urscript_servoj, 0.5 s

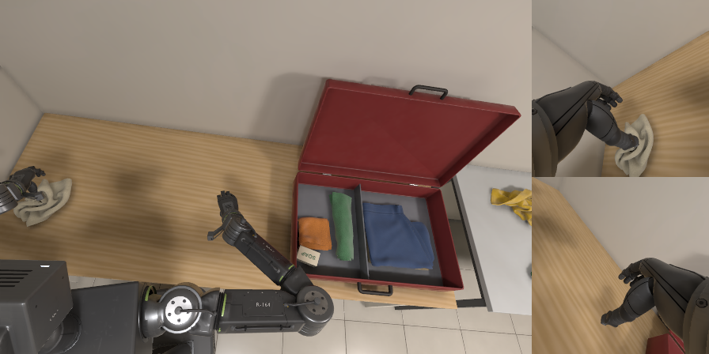R joints 101 105 -123 141 32 -39 52, 389 -322 1003, 23 3 -97, 96 15 23, 66, tips 13 0 105, 18 78 105, 3 79 105, -11 80 102, -23 80 90. L joints 104 68 -115 124 42 -62 80, 515 271 1041, 13 1 -99, -98 -14 -14, 64, tips 12 -1 104, 18 -78 106, 3 -78 105, -11 -78 102, -23 -79 90. Torso joints 787. Base. Camera 37 -314 1965, 43 -17 -89, -14 -98 12
servoj([1.7578, 1.8283, -2.1426, 2.4684, 0.5564, -0.6815, 0.9145]) # right
rq_move(45) # right
set_thumb([0.013, 0.000, 0.105]) # right
set_index([0.018, 0.078, 0.105]) # right
set_middle([0.003, 0.079, 0.105]) # right
set_ring([-0.011, 0.080, 0.102]) # right
set_little([-0.023, 0.080, 0.090]) # right
servoj([1.8121, 1.1919, -2.0011, 2.1723, 0.7377, -1.0831, 1.3971]) # left
rq_move(53) # left
set_thumb([0.012, -0.001, 0.104]) # left
set_index([0.018, -0.078, 0.106]) # left
set_middle([0.003, -0.078, 0.105]) # left
set_ring([-0.011, -0.078, 0.102]) # left
set_little([-0.023, -0.079, 0.090]) # left
set_torso([0.787])
set_base([0.000, 0.000, 0.0000])

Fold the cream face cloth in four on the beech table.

servoj([1.7580, 1.8285, -2.1392, 2.4695, 0.5607, -0.6841, 0.9120]) # right
set_ring([-0.011, 0.079, 0.102]) # right
servoj([1.7966, 1.3441, -2.1014, 2.0999, 0.7283, -0.9584, 1.3094]) # left
set_index([0.018, -0.078, 0.105]) # left
set_torso([0.786])
set_base([0.000, 0.000, 0.0003])
